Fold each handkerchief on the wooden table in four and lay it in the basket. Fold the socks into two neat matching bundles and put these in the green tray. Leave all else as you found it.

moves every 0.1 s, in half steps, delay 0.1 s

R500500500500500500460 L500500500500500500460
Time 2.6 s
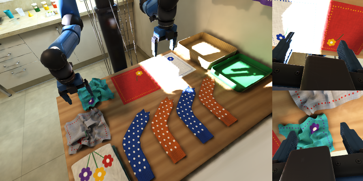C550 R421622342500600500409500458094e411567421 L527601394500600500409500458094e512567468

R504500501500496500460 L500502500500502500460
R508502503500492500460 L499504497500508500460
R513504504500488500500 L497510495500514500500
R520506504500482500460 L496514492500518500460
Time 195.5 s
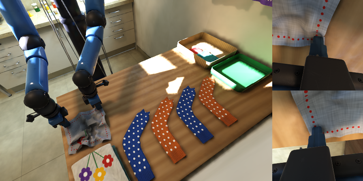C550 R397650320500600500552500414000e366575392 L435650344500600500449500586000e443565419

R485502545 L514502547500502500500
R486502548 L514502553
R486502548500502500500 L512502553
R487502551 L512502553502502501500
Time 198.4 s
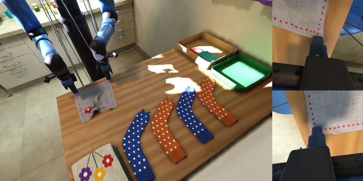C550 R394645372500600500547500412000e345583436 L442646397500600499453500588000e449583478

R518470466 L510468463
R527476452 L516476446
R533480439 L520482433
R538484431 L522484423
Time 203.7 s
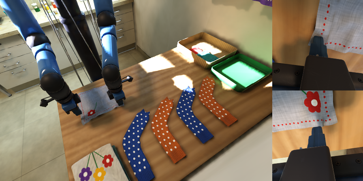C550 R413640332500600499547500412000e369577399 L465650349500600500453500588000e455569425

R471492581
R474496578
R478502573
R481506570
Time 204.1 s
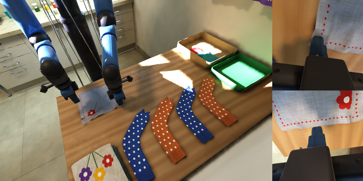C550 R407637350500600499547499412000e360582415 L465650349500600499453500588000e455569425

R483510568
R487512563
R490512549
R492510535
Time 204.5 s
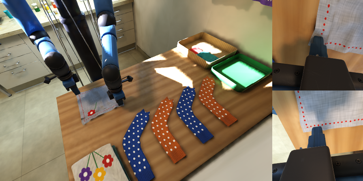C550 R403639365500600499547500412000e352583426 L465650349500600499453500588000e455569425

R498506518
R501502504
hold
hold
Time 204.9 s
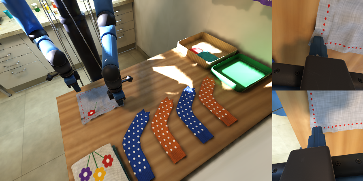C550 R402640369500600500547500412000e349583430 L465650349500600499453500588000e455569425

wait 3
R503500499
hold
R502500501
hold
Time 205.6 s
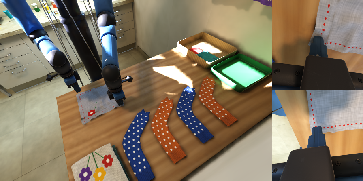C550 R402640369500600500547500412000e349583429 L465650349500600499453500588000e455569425

hold
R498504499
R494510498
R490518499
R486526497
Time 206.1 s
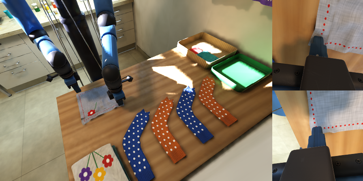C550 R401642369500600500547500412000e349583430 L465650349500600499453500588000e455569425

R486530497
R490530499
R496526499
R500514500
